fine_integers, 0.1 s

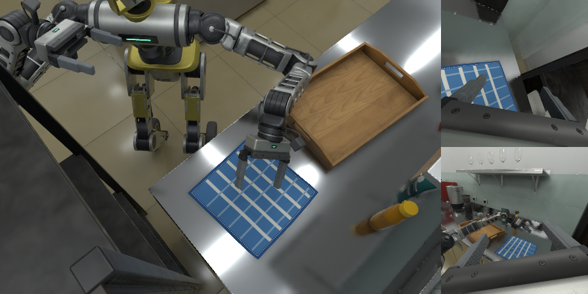R 332 8 432, 23 97 -7, 93 -20 31, 110. L 526 377 198, 78 -14 -61, 20 -87 46, 110. Camera 778 296 962, -41 -3 -91, -7 100 0
33167,764,43166,-12944,-14061,-15567,11000,52643,37693,19784,24877,5477,11564,11000

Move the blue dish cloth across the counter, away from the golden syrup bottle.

33170,762,43168,-12937,-14062,-15563,11000,53702,37396,16748,25658,6052,11171,11000
